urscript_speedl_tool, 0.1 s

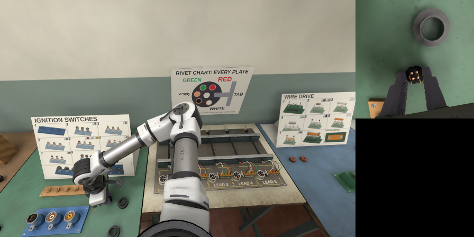R -294 657 236, 0 100 0, 30 0 -95, 23. Base. Camera 677, 0 66 75, 100 0 0

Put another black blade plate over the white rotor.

speedl(in_tool([-0.005, -0.004, 0.027, 0.00, 0.00, 0.00]), a=5)
rq_move(203)
set_base([0.000, 0.000, 0.00])
